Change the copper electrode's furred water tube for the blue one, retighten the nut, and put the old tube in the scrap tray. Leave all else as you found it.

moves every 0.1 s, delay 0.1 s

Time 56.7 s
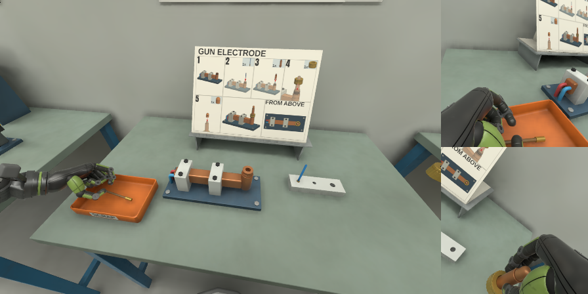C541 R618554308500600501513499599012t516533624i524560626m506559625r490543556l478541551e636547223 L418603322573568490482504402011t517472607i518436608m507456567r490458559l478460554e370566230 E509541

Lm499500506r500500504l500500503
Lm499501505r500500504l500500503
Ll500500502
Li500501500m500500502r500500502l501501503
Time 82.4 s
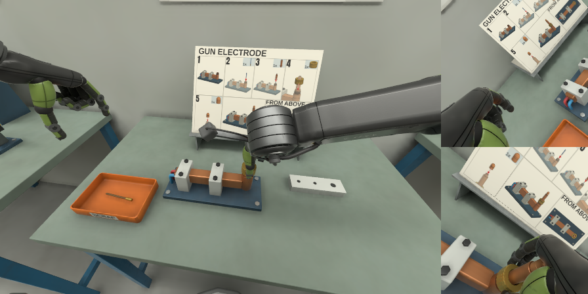C541 R520583326499600500538500592032t515523624i524571626m506570625r490542556l478542551e581514291 L429546324500600500458500409054t515501624i515406626m506457574r490459566l478461559e373545266 E509541

R501499499500556499500
R501499499500556500500e458502510
R501499499500556500500e460497504
R501499500500556500500e470509508
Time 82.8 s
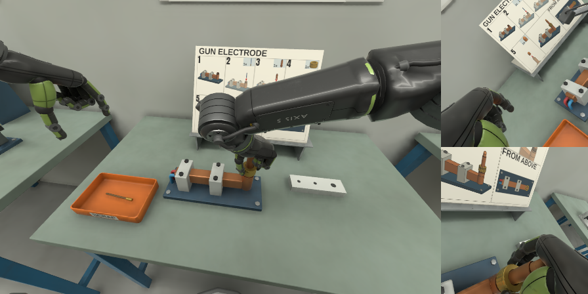C541 R520584326499600501594500534032t515523624i524571625m506570625r490543556l478542551e564513295 L429546324500600500458500409054t515501624i515406626m506457574r490459566l478461559e373545266 E509541

R501499500500556500500e486530517
R502499499500556500500
R502499499499556500500
R502499499500556500500
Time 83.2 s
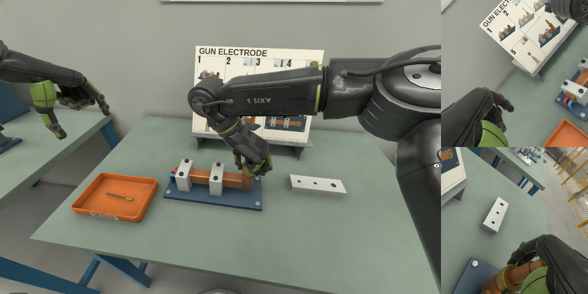C541 R520584326500600501588500453032t515523624i524571625m506570625r490543556l478542551e559523300 L429546324500600500458500409054t515501624i515406626m506457574r490459566l478461559e373545266 E509541

R502499499500556501500
R502499499500555501500
R502499499500556501500
R502499499500556501500
